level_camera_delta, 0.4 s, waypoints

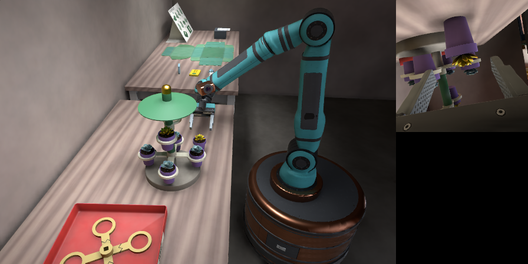R 4 662 1024, -10 38 -92, 99 0 -11, 77. Base. Camera 747, -1 56 83, 100 1 0

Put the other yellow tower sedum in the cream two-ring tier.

R493523443499500500500 B500500500
